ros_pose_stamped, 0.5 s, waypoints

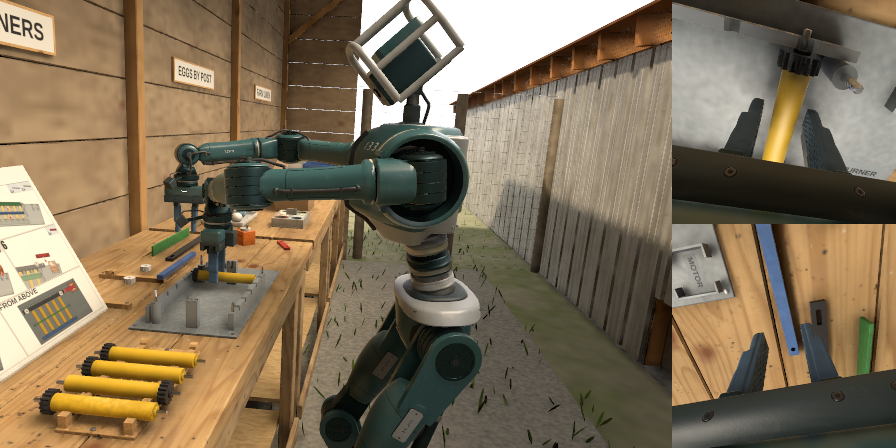R 594 -293 103, 1 5 -100, 100 -7 0, 34. L 464 -67 39, 0 1 -100, -14 -99 -1, 40. Base. Camera 254 1105 421, -6 -98 -20, -100 5 6
right_pose: {position: {x: 0.5935, y: -0.2930, z: 0.1028}, orientation: {x: -0.731, y: -0.682, z: -0.020, w: 0.017}}
right_gripper: {position: 0.0338}
left_pose: {position: {x: 0.4642, y: -0.0671, z: 0.0390}, orientation: {x: -0.998, y: 0.068, z: 0.000, w: 0.003}}
left_gripper: {position: 0.0404}
base: {forward: 0.0000, left: 0.0000, turn_left: 0.000}

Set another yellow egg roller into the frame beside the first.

right_pose: {position: {x: 0.5933, y: -0.2932, z: 0.1029}, orientation: {x: -0.731, y: -0.682, z: -0.020, w: 0.017}}
left_pose: {position: {x: 0.4727, y: -0.0011, z: 0.1105}, orientation: {x: -0.998, y: 0.068, z: 0.000, w: 0.002}}
base: {forward: -0.0001, left: 0.0002, turn_left: 0.000}
